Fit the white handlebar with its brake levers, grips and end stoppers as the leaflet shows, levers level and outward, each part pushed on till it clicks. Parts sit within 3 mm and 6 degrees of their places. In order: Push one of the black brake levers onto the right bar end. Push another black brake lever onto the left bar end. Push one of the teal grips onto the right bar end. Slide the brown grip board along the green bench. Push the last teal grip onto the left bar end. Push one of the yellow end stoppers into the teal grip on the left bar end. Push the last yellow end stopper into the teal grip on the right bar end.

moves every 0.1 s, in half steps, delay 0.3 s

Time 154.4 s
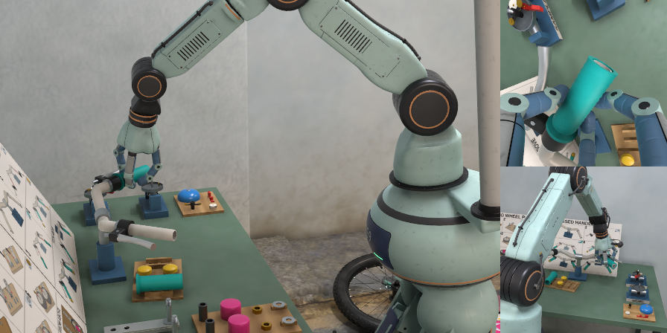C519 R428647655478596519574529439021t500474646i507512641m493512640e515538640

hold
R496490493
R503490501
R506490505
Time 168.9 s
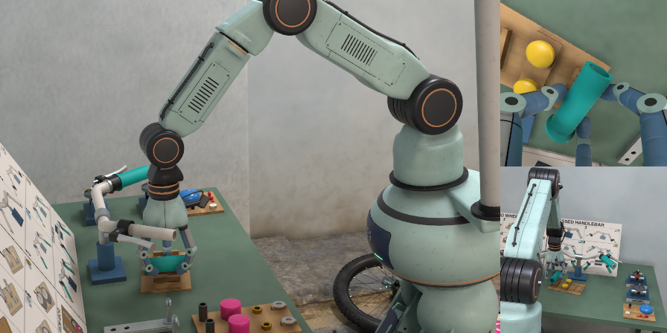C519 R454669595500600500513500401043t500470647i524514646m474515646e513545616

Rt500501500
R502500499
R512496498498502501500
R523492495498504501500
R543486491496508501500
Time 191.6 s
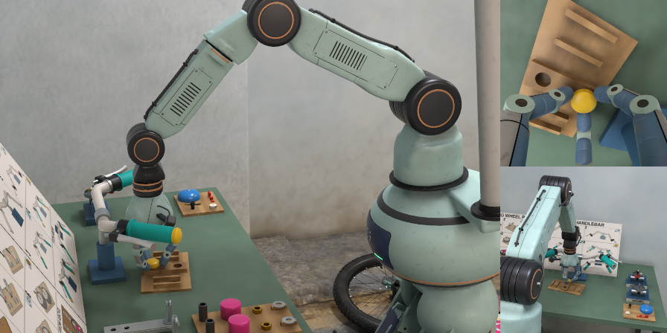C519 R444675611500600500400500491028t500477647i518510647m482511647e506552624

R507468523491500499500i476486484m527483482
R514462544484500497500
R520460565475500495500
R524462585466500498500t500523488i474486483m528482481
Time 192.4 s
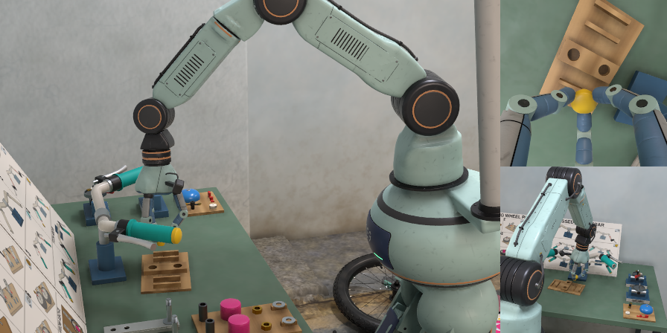C519 R448664624502598481400500491023t500481647i517510646m484510647e511542637

R505472603448506541500
R499474597448510550500
R492476588450512553500
R488480581449514558500
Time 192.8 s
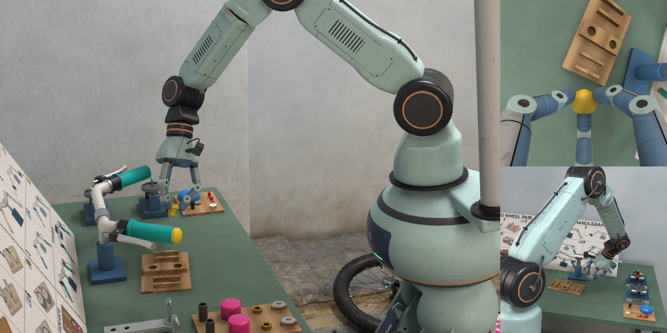C519 R453656650484581444402479497023t500481646i517510646m483510647e517541664

R485484572452514561500
R480486557457514557500
R477488541462514547500
R479494521471510534500
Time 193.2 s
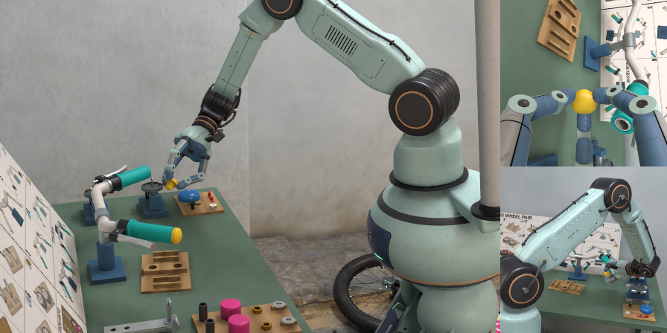C519 R450650666456548424416449517023t500481646i517510646m483510647e518549680

R482496508481506525500
R486498496488502514500
R491500490t500526485i470483478m533479475
R493502492t500520490i476487485m526483483
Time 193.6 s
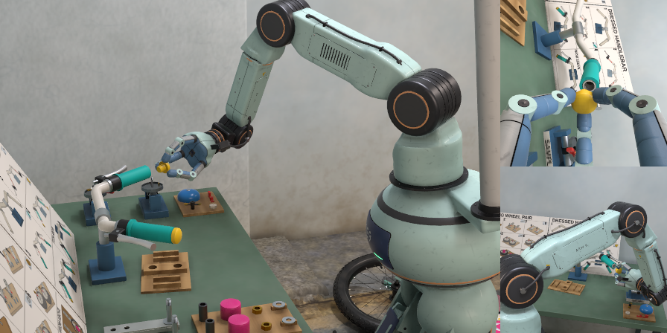C519 R445646676437505422442430542023t500481646i517510646m483510647e515568692

Rm527482482
hold
hold
R498502494500502500500
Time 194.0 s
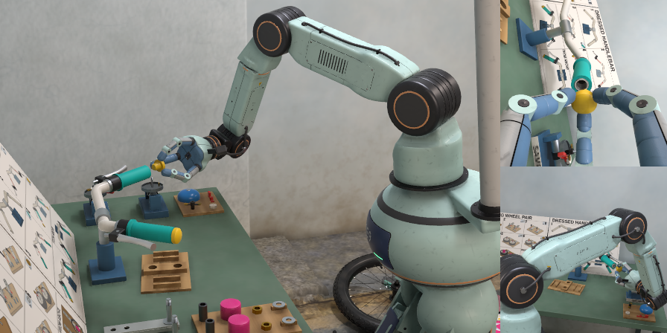C519 R443645675437500422445429545023t500481646i517510646m483510647e514570692

R494502487
R488502483
R485502479502500499500
R486502481
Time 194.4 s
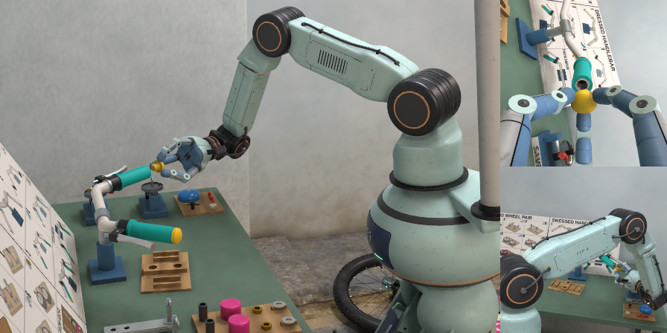C519 R443646675436500423446429545023t500481646i517510646m483510647e513570691

R489500485
R493500490
R496500495
hold
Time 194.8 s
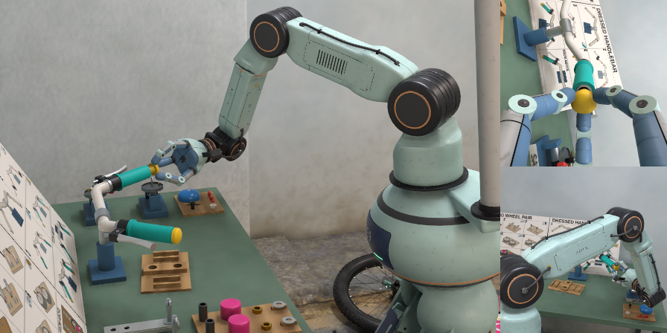C519 R440646671436501423445429545023t500481646i517510646m483510647e512570689

hold
R497500497
R493500492
R489500487
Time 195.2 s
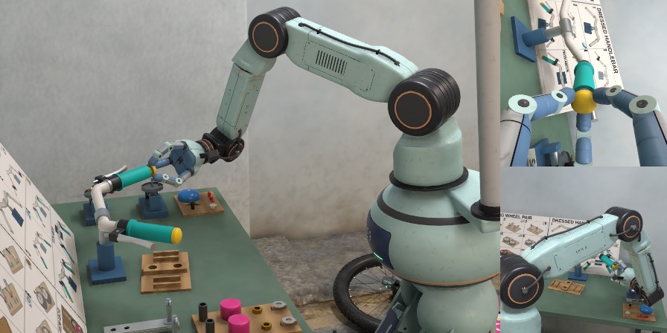C519 R439646669436501423445429545023t500481646i517510646m483510647e511570688

R487500485
R486500483
R483500478t499524487i473485482m530481478
R480500475t500527485i470482478m533481475
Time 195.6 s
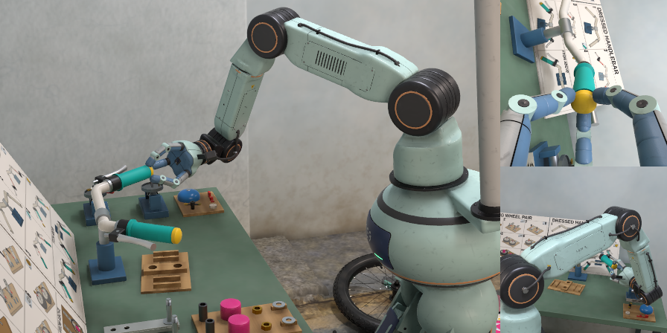C519 R437646668436501423445429545023t500481646i517510646m483510647e510570687

R479502473t500529482i468481475m536479472
R480502477
R483500480t500529483
R493500490
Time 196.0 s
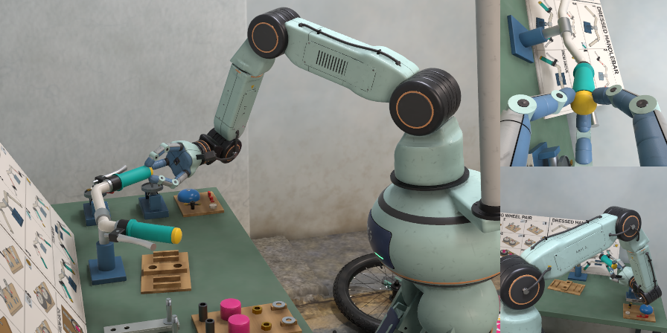C519 R437646667436501423446429545023t500481646i517510645m484510646e510570686

R499500498
R503500503
R506500506
R506500506
hold
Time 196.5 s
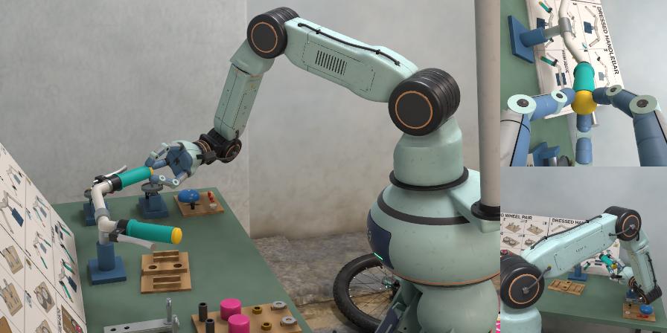C519 R437646667436501423445429545023t500481646i517510645m483510646e510570687

hold
Rt500515493i482489490m520488489
Rt500499500i499500500m501500500
Rt500498500i502501500m498501500
Rt500496499i503502499m497502499
R503500503t500493500i506503500m493504499
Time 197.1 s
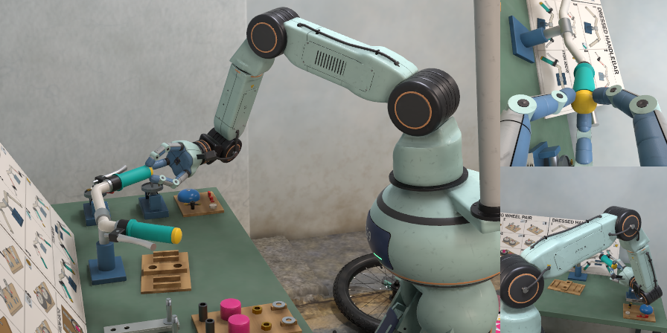C519 R437646668436501423445429545024t500481646i517510646m483510647e511570687

Rt500493500i507504500m493504499
Ri504502501m495502500
hold
hold
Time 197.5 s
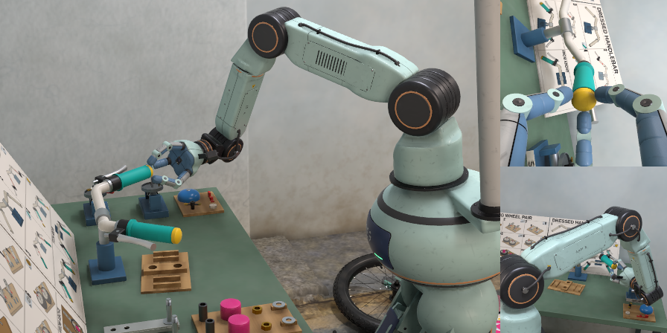C519 R438646669436501423445429545035t500474646i522513646m478513647e511570687

R497500499
R497500497
Ri501500500
R503500503
R513500515
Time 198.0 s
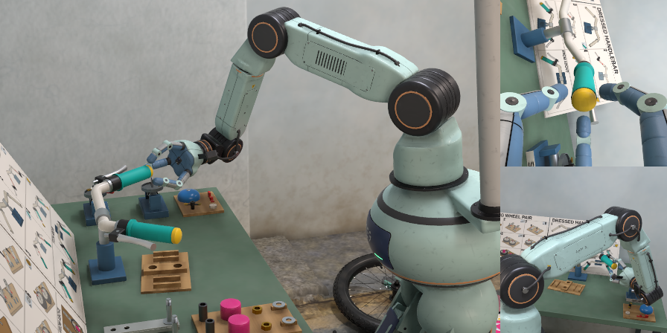C519 R438646668436501423445429545042t500471646i525514647m475515646e511570687

R523494526503500497500
R531486539510500491500
R535476544518500484500
R536464541527500479500
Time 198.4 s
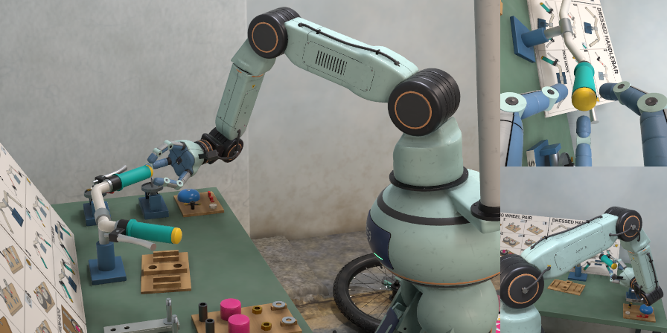C519 R439646669436501423445429545042t500471646i525514647m475515646e511570688

R532456536534500475500
R529454533535498470500
R521462527528498475500
R514474519520500483500
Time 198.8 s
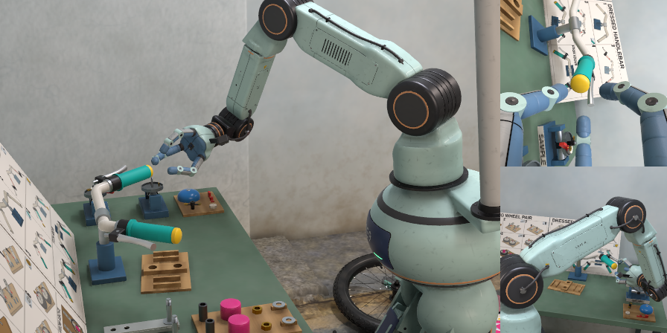C519 R446642678437517424438430536042t500471646i525514647m475514646e519558690

R507486510512500490500
hold
R500498500502498499500
hold
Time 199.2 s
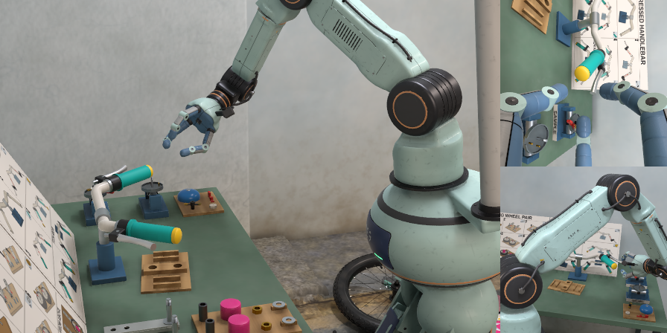C519 R451634684442543431426436522042t500471646i525514647m475514646e527542685

R500500500500500500500
hold
hold
hold
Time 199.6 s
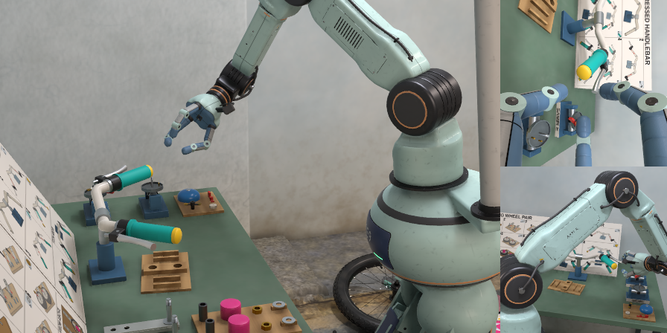C519 R452633685443546431425437520042t500471646i525514647m475514646e528540684

hold
hold
hold
hold
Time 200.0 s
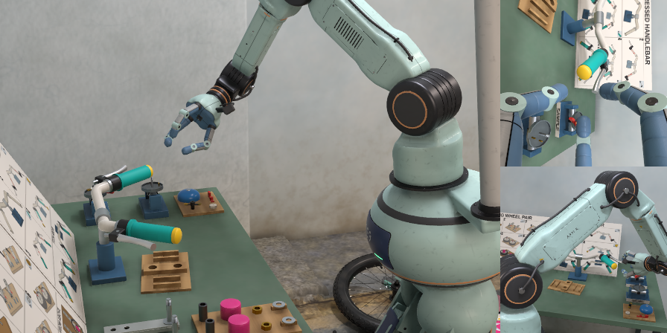C519 R452634685443546431425437520042t500471646i525514647m475514646e528541684

hold
hold
hold
hold
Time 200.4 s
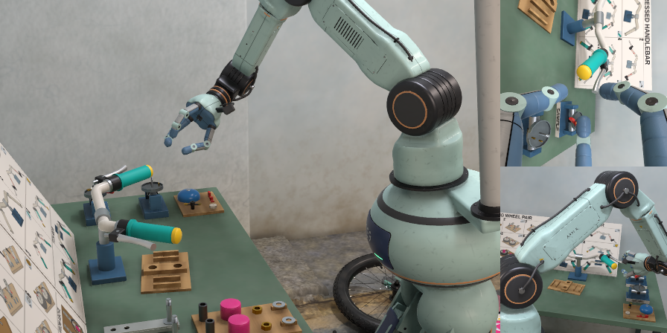C519 R452634685443546431425437520042t500471646i525514647m475514646e528541684

done
